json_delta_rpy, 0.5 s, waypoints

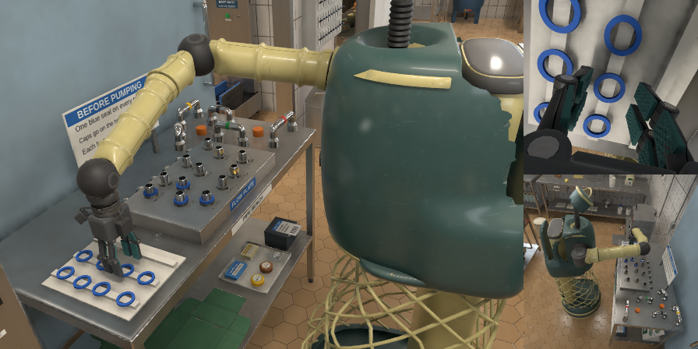R 642 256 46, -1 0 -100, -19 -98 0, 53. Base. Camera 51 925 750, 27 -81 -51, -96 -28 -6

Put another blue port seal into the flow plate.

{"arm": {"position": {"x": 0.1, "y": 0.5, "z": -20.3}, "rotation": {"roll": 0.0, "pitch": -0.1, "yaw": 0.0}}}
